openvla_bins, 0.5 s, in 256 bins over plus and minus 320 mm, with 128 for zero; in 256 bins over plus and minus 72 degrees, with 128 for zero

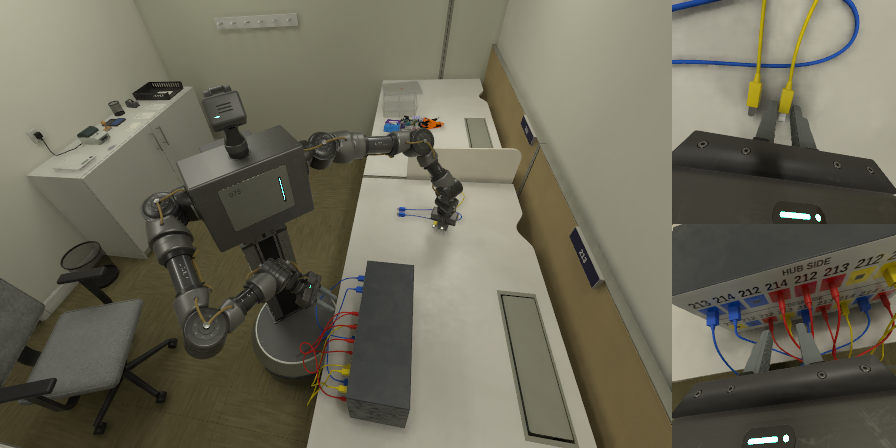R -16 267 1065, 77 54 35, -19 71 -68, 34. L 507 15 1493, 20 52 83, 87 29 -40, 19. Base. Camera 1127, -9 -70 -71

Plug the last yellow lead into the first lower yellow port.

128 128 128 128 128 128 80 128 121 121 112 134 117 0 128 128 128
